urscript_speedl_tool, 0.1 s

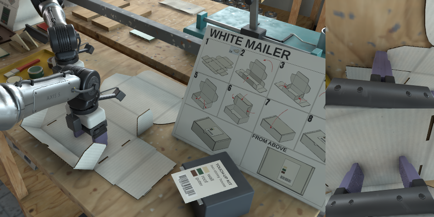R -193 589 625, 0 100 0, 76 0 -65, 72. L -288 592 856, 0 100 0, 76 0 -65, 0. Base. Camera 604, 0 62 79, 100 0 0

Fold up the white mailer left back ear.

speedl(in_tool([0.000, 0.000, 0.000, 0.00, 0.00, 0.00]), a=5) # right
rq_move(58) # right
speedl(in_tool([-0.003, -0.003, -0.010, -0.11, -0.02, 0.01]), a=5) # left
rq_move(254) # left
set_base([0.000, 0.000, 0.00])
